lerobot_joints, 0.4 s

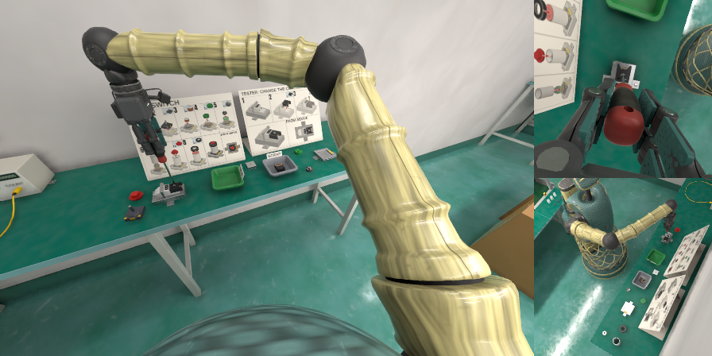R joints 117 0 87 82 -63 -91 -19, 641 280 217, 1 0 -100, -98 -18 -1, 31. Torso joints 440. Head -6 41. Camera 134 -9 497, 75 -8 -66, -10 -99 0
{"j1.pos": 117.0, "j2.pos": 0.3, "j3.pos": 87.1, "j4.pos": 82.1, "j5.pos": -63.4, "j6.pos": -91.3, "j7.pos": -19.0, "grip.pos": 27, "t1.pos": 440.3, "pan.pos": -6.0, "tilt.pos": 41.1}

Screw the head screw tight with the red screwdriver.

{"j1.pos": 112.6, "j2.pos": 0.4, "j3.pos": 92.5, "j4.pos": 81.9, "j5.pos": -68.1, "j6.pos": -95.6, "j7.pos": -66.2, "grip.pos": 0, "t1.pos": 439.9, "pan.pos": -5.8, "tilt.pos": 41.0}
